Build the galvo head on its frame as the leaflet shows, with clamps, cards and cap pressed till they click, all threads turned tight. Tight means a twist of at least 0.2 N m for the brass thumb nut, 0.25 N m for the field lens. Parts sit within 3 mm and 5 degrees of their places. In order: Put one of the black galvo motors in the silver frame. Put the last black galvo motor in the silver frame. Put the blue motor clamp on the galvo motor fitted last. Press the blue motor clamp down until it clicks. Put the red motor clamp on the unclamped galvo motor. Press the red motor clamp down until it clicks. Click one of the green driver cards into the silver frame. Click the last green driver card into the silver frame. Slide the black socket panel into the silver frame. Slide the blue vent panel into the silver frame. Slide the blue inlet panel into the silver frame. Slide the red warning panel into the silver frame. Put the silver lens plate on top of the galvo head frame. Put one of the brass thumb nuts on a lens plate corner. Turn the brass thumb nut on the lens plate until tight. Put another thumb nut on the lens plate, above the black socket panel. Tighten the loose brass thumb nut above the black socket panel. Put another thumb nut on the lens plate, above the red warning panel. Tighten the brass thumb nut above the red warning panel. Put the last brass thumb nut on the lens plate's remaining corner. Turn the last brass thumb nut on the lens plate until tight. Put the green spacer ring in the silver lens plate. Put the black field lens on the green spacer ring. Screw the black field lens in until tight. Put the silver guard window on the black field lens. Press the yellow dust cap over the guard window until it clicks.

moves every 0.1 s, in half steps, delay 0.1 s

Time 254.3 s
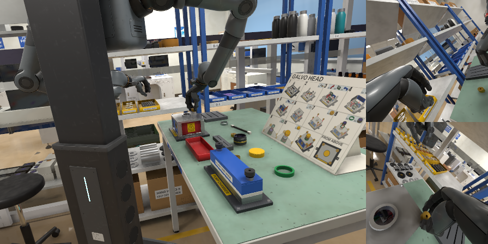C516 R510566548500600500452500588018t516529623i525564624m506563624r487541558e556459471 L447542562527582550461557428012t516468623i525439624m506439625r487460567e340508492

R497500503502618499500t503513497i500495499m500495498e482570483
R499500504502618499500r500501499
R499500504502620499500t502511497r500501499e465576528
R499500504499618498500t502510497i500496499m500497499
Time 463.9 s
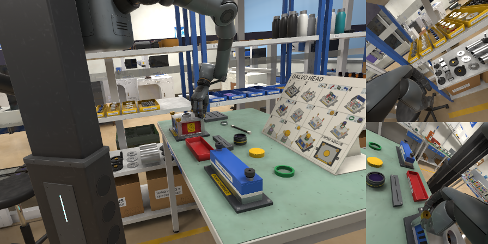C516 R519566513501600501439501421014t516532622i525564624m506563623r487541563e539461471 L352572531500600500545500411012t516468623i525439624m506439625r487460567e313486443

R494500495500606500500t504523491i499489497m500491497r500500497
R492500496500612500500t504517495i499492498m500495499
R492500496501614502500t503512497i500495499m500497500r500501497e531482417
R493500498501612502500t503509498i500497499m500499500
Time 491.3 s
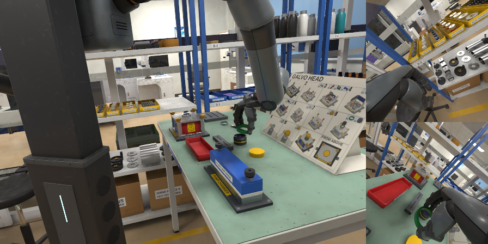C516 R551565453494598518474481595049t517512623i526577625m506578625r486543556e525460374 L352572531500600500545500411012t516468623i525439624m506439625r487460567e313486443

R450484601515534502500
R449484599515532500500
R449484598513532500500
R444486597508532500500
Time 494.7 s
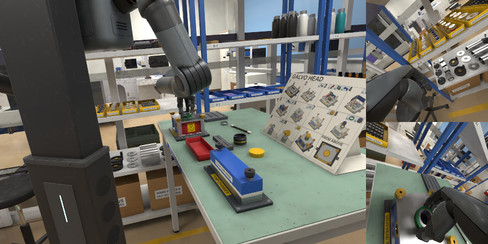C516 R500567528500600500553500585052t517510623i526578625m506579625r486543556e506514418 L352572531500600500545500411012t516468623i525439624m506439625r487460567e313487443

R500480500t500498500i500503500m500503500
R502466499t500494500i501509500m500508500r500499504
R500458500t500496500r500499505
R500470500t500498500m500505500r500499505
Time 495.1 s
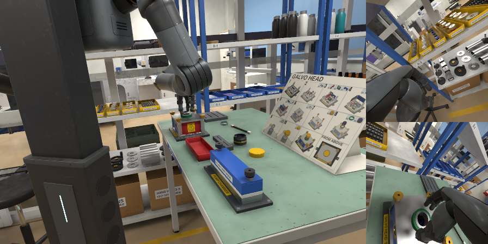C516 R500563528500600500553500585059t517507623i527582625m506583625r486542557e506514417 L352572531500600500545500411012t516468623i525439624m506439625r487460567e313487443

Rr500499505
Rr500499505
Rr500499504
Rt500499500i500501500m500501500
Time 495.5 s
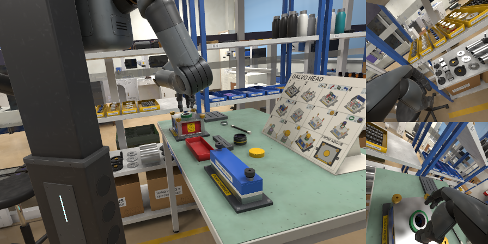C516 R500559528500600500553500585066t517505623i527588625m506588625r487541564e507513417 L352572531500600500545500411012t516468623i525439624m506439625r487460567e313487443

R508500491500502500500r500500501
R517500482r500500501
R535502464500504500500
R553504448500508500500e518478449
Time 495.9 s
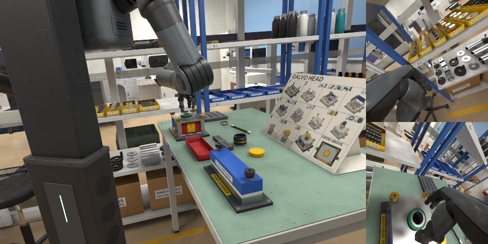C516 R501559526500600500553500585067t517505623i527589625m506589625r487540566e507513416 L352572531500600500545500411012t516468623i525439624m506439625r487460567e313487443

R564504436500510500500e520470437
R570506430499510498500
R572510429499510498500
R570514430500510500500
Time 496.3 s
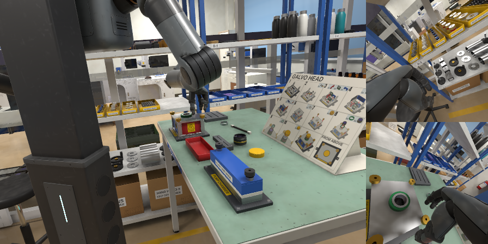C516 R516560511500600500559500580068t517504623i527589625m506589625r487540567e510507403 L352572531500600500545500411012t516468623i525439624m506439625r487460567e313486443

R569516431500510500500
R569520431500510500500e504462446
R569522433500510500500e502462453
R570526430499510498500e500466458
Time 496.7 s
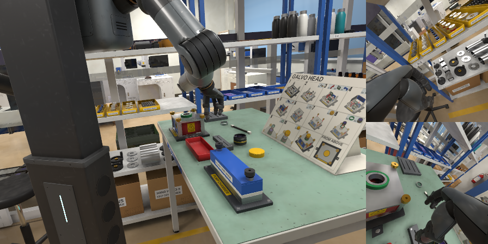C516 R529564498500600501564500576068t517504623i527589625m506589625r487540567e511499390 L352572531500600500545500411012t516468623i525439624m506439625r487460567e313487443

R569530433499510498500
R567532433500510500500
R561530439500510500500
R552526446499508498500
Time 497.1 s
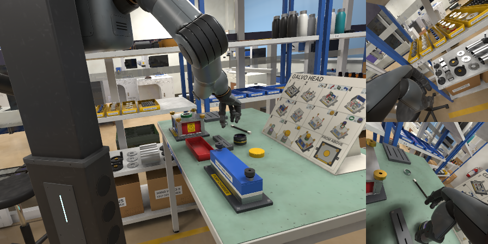C516 R546571482500600501571500571068t517504623i527589625m506589625r487540567e511493382 L352572531500600500545500411012t516468623i525439624m506439625r487460567e313487443

R537518463499506498500
R524512476
R510506491
R503502497
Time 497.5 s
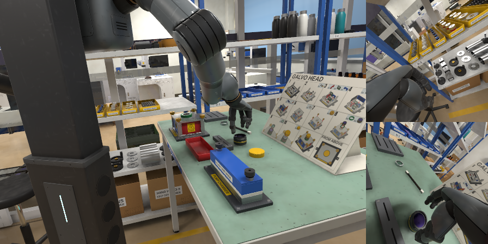C516 R554574475501600500573499568068t517504623i527589625m506589625r487540567e509491379 L352572531500600500545500411012t516468623i525439624m506439625r487460567e313487443

hold
hold
R499518504501500502500
R500538506
R502544506
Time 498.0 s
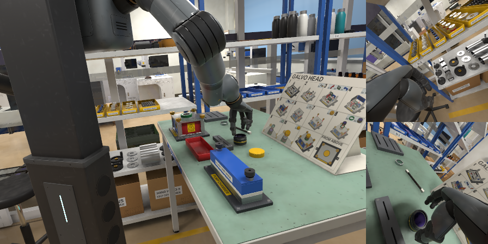C516 R554577475500600501573500568068t517504623i527589625m506589625r487540567e509491379 L352572531500600500545500411012t516468623i525439624m506439625r487460567e313487443

R501538502
R500528500
R499520498
hold
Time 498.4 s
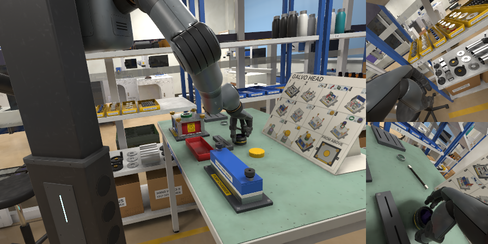C516 R554584476500600500573500568068t517504623i527589625m506589625r487540567e507496383 L352572531500600500545500411012t516468623i525439624m506439625r487460567e313487443

R500502500
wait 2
Rt500506500i500496500m500495500
hold
Rt500506500i500496500m500495500
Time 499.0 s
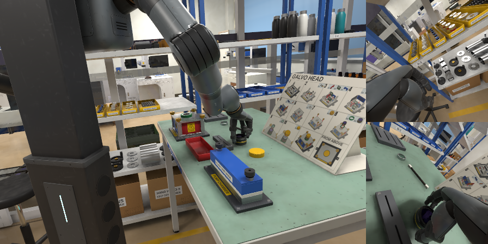C516 R554585476500600501573500568063t517507623i527587625m506586625r487540567e507497383 L352572531500600500545500411012t516468623i525439624m506439625r487460567e313487443

Rt500505500i500496500m500495500
Rt500504500i500496500m500495500
Rt500504500i500495500m500495500
Rt500504500i500496500m500495500
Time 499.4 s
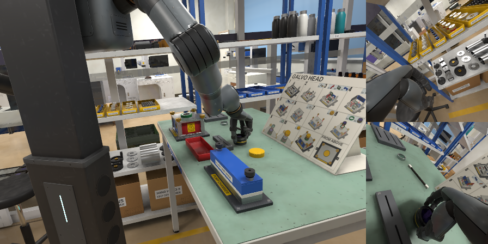C516 R554585476500600501573500568052t517512623i527582625m506580625r487540567e507497383 L352572531500600500545500411012t516468623i525439624m506439625r487460567e313487443

Rt500499500i500495500m500495500
Ri500495500m500500499
Ri499495500m500501500
Rt500501500i500499500m500499500
Rt501514499i500495499m500493499r500500499
Rt502527496i499489498m500487497r500500497
Rt503535492i499484496m500484495
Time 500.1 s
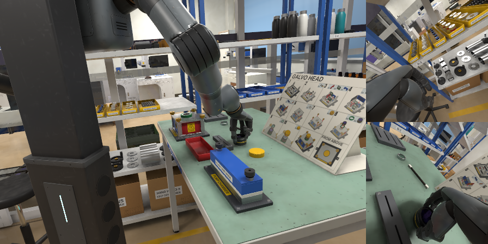C516 R554585476500600501573500568048t517512623i526576625m506577625r487540567e507497383 L352572531500600500545500411012t516468623i525439624m506439625r487460567e313487443

Rt503533492m500484495r500500497
Rt503533491i499482496m500482494r500500497
Rm500482495r500500497
Rr500500497
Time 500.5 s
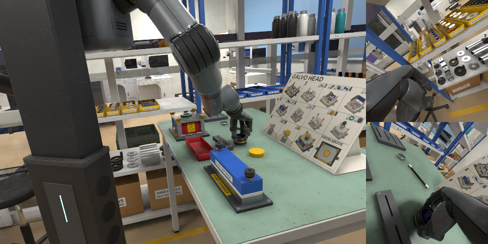C516 R554585476500600501573500568045t516515623i526576624m506577624r487540563e507497383 L352572531500600500545500411012t516468623i525439624m506439625r487460567e313487443

hold
R500492500r500500497
R500480500e513484494
R500456500
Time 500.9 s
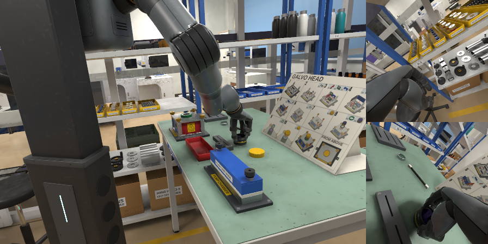C516 R554585476500600501573500568045t516515623i526576624m506577625r487540560e507496383 L352572531500600500545500411012t516468623i525439624m506439625r487460567e313487443

R500428500498500501500r500501499
R500406500
R501392502
R499392504500498500500r500501499
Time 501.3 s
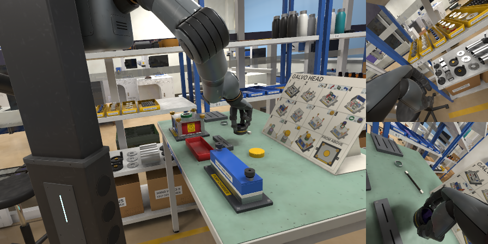C516 R554571476500600500573500568045t516515623i526576624m506577625r487541558e512488378 L352572531500600500545500411012t516468623i525439624m506439625r487460567e313486443

R500400513500494500500e535440485
R499420532500482500500e550444506
R499450559500466500500e566454532
R499478586500454500500e581462559
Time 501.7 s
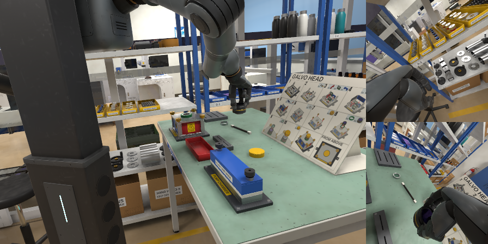C516 R554550478500600500569500573045t516515623i526576624m506577625r487542557e519476375 L352572531500600500545500411012t516468623i525439624m506439625r487460567e313487443

R500496601500444500500e586466582
R500504607500440500500e585460597
R498504607501438502500e578456610
R498502601501438502500
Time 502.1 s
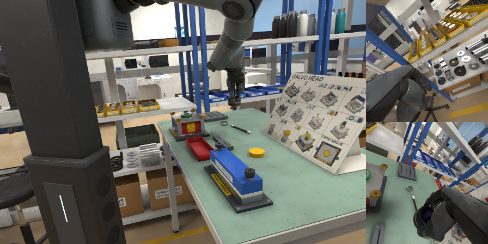C516 R553548499500600500536500593045t516515623i526576624m506577625r487542557e537468392 L352572531500600500545500411012t516468623i525439624m506439625r487460567e313486443

R495502592500440500500
R492502582502440499500
R485502572502440499500e517510583
R477500560501440502500e506528565
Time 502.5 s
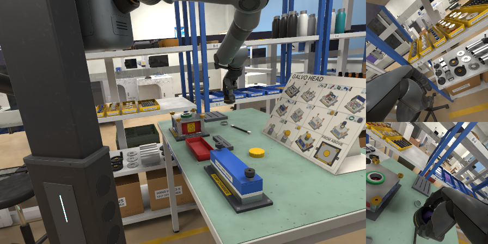C516 R552549519500600499492501600045t516515623i526576624m506577625r487542557e548461415 L352572531500600500545500411012t516468623i525439624m506439625r487460567e313486443

R468502545501438502500
R461500535503436501500
R455500524500438500500
R452500513500438500500
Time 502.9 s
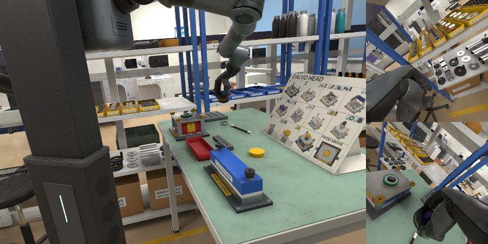C516 R546549529500600500449500586045t516515623i526576624m506577625r487542557e548468428 L352572531500600500545500411012t516468623i525439624m506439625r487460567e313487443

R448502501500438500500
R446502496500438500500
R446502494500440500500
R443502492501440502500
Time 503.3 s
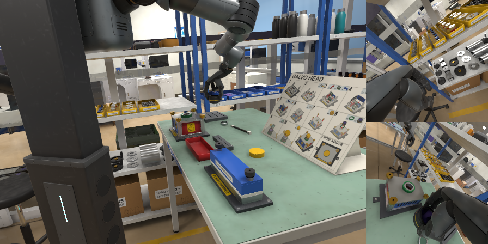C516 R537550531500600500419500559045t516515623i526576624m506577625r487542557e546474437 L352572531500600500545500411012t516468623i525439624m506439625r487460567e313487443

R445502492500440500500
R446502494500438500500
R444502494500440500500
R441502493500440500500e485506546
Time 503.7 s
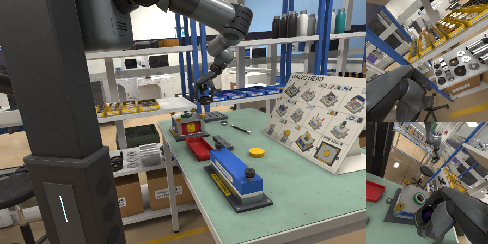C516 R523550529500600500401500512045t516515623i526576624m506577625r487542557e543477445 L352572531500600500545500411012t516468623i525439624m506439625r487460567e313487443

R443502492500440500500
R445502492500440500500
R445502492498440501500
R446504494498442501500
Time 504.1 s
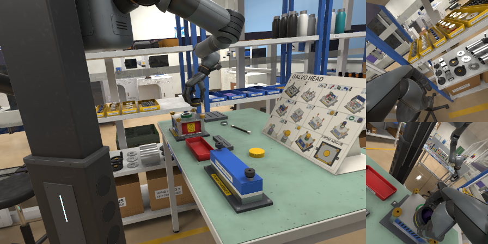C516 R511551527500600501406501467045t516515623i526576624m506577625r487542557e540479454 L352572531500600500545500411012t516468623i525439624m506439625r487460567e313486443

R448508495500444500500
R461508495500458500500
hold
hold
